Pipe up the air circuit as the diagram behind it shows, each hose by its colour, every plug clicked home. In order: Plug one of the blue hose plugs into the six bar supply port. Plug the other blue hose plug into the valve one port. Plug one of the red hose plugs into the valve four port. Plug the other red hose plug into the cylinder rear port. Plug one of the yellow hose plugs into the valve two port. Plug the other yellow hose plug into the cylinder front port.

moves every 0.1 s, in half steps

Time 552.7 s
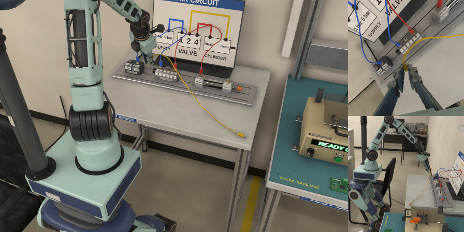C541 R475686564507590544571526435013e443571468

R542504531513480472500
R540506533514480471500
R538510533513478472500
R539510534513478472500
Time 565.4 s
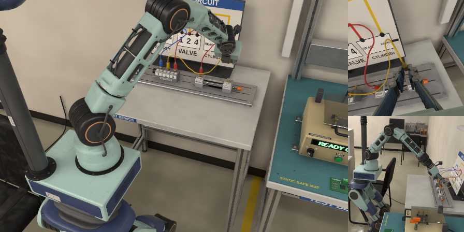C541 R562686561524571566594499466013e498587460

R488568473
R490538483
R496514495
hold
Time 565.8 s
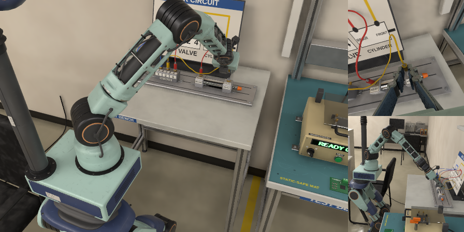C541 R561692558524570567594500467013e504591454

hold
hold
hold
R501514498
R504528498
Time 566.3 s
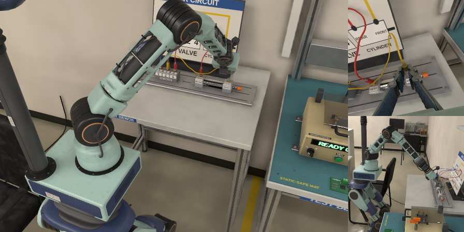C541 R561694558524571567594500467013e505591455

R503530500
R501526498
R498520499
R500518500
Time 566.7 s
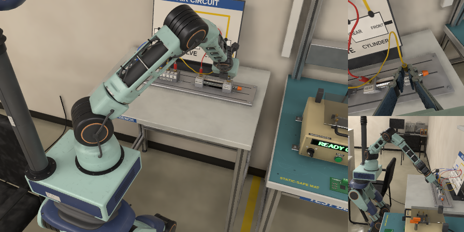C541 R562699558524571567594500467013e509596453

R501516498
R500520497
R498528499
R497532498
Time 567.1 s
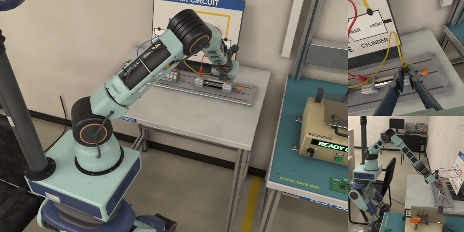C541 R562700558525569568594499467013e512598452

R497536498
R497540498
R497534498
R497536498
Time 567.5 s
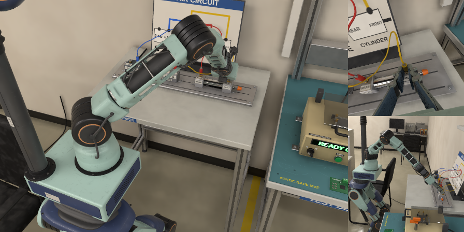C541 R562702558525568569594499467013e515600449

R497530498
R498522499
R499514502
R499508502
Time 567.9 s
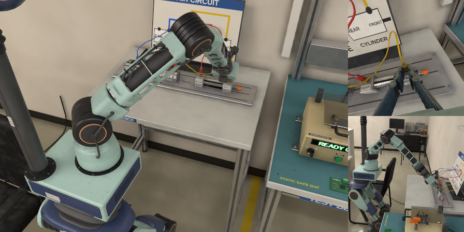C541 R562702558524569568594500467013e513599450

hold
R499508502
hold
hold
R500500503
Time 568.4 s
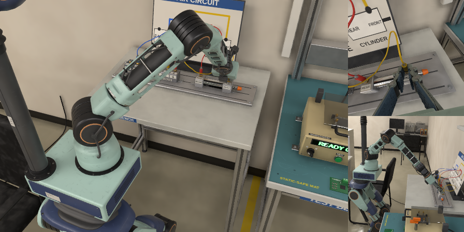C541 R562702558524570567594500467013e512598452

R500494503
hold
R500494503
hold
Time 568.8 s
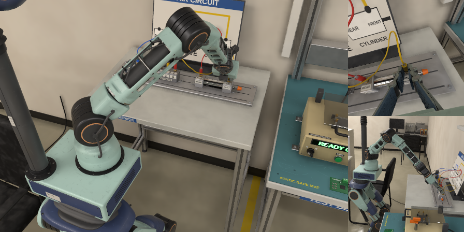C541 R562702558523571566594500467013e510597453

hold
R500500500500500500500
hold
hold
hold
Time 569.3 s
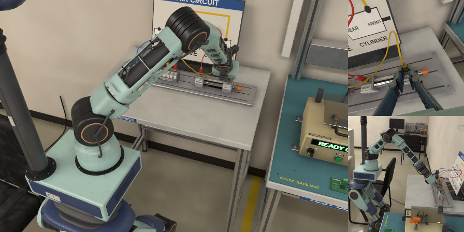C541 R562702558523571566594500467013e510597454

hold
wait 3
R500500500500500500514
hold
hold
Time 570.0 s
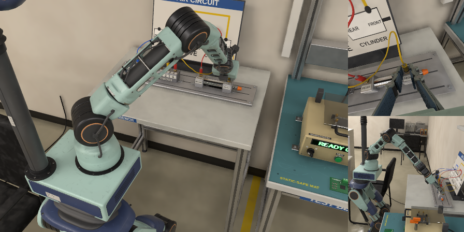C541 R562701558523571566594500467025e510597454

hold
R498496496
R495478484
R488458469
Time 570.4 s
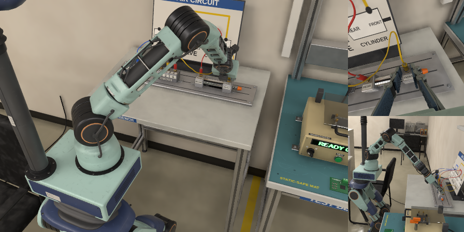C541 R561700556523571566594500467027e509595452

R485440454489500504500
R482428447477500508533
R481418448470498510500
R482418444469500512500
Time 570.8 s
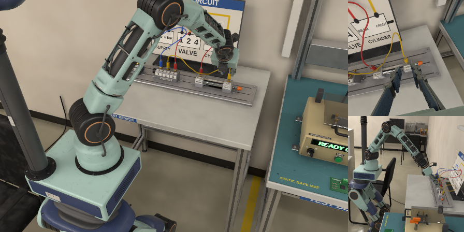C541 R557686546519581556595500467034e491581457

R483420442469500512500
R482424444468500509500
R486436455471500508500
R490452467480500507500
